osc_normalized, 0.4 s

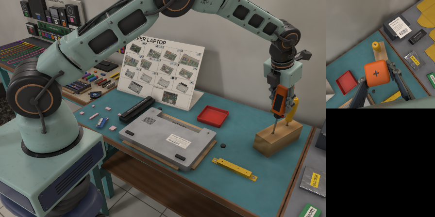R 584 -480 203, 32 -15 -94, -45 -89 -1, 41. Base. Camera -277 -503 709, 72 41 -56, 49 -87 -2

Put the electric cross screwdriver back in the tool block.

[-0.004, 0.003, -0.257, 0.000, 0.000, 0.000, 0.54, 0.000, 0.000, 0.000]
